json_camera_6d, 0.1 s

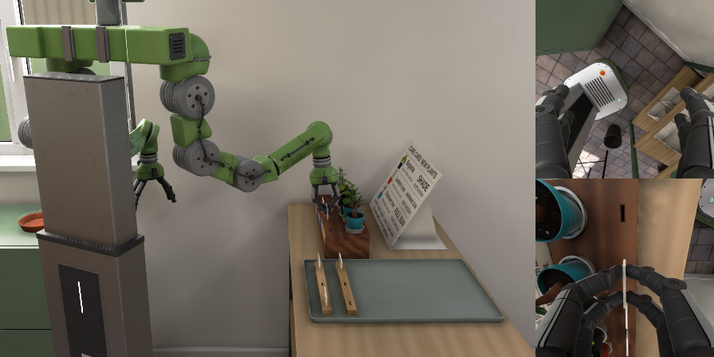R 197 98 1846, 13 94 30, -99 12 5, 0, tips 18 -7 146, 18 7 146, -18 6 146, -18 -7 145. L -408 83 1951, 1 95 31, 82 -18 54, 126, tips 18 74 147, 18 -74 147, -18 -74 147, -18 74 147. Base. Camera 797, -1 -95 -31
{"right": {"position": [0.197, 0.098, 1.846], "rotation": [-0.010, 0.307, -0.952, -0.992, 0.119, 0.049], "gripper": 0.000, "thumb": [0.018, -0.007, 0.146], "index": [0.018, 0.007, 0.146], "middle": [-0.018, 0.006, 0.146], "ring": [-0.018, -0.007, 0.145]}, "left": {"position": [-0.408, 0.083, 1.951], "rotation": [-0.570, -0.249, 0.783, 0.821, -0.184, 0.540], "gripper": 0.126, "thumb": [0.018, 0.074, 0.147], "index": [0.018, -0.074, 0.147], "middle": [-0.018, -0.074, 0.147], "ring": [-0.018, 0.074, 0.147]}, "base": [0.000, 0.000, 0.000]}

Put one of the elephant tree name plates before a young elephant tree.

{"right": {"position": [0.200, 0.108, 1.850], "rotation": [-0.009, 0.308, -0.951, -0.992, 0.120, 0.049], "gripper": 0.000, "thumb": [0.018, 0.008, 0.138], "index": [0.018, -0.016, 0.133], "middle": [-0.018, -0.015, 0.134], "ring": [-0.018, 0.013, 0.134]}, "left": {"position": [-0.408, 0.084, 1.952], "rotation": [-0.570, -0.249, 0.783, 0.821, -0.184, 0.540], "gripper": 0.126, "thumb": [0.018, 0.074, 0.147], "index": [0.018, -0.074, 0.147], "middle": [-0.018, -0.074, 0.147], "ring": [-0.018, 0.074, 0.147]}, "base": [0.000, 0.000, 0.000]}
